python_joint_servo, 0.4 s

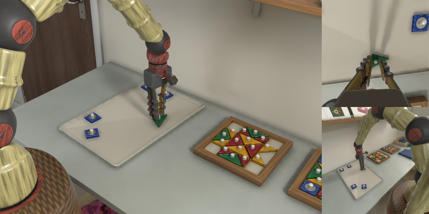R joints -15 27 31 83 -1 39 -79, 624 155 46, 0 -1 -100, 100 8 0, 23. Torso joints 166. Base. Camera -62 -757 832, 51 66 -56, 80 -61 1
arm.servo_j([-0.256, 0.476, 0.532, 1.443, -0.009, 0.687, -1.386])
arm.gripper.move(0.023)
torso.move(0.166)
base.move(0.000, 0.000, 0.000)

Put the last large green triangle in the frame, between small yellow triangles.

arm.servo_j([-0.253, 0.487, 0.541, 1.441, 0.000, 0.662, -1.396])
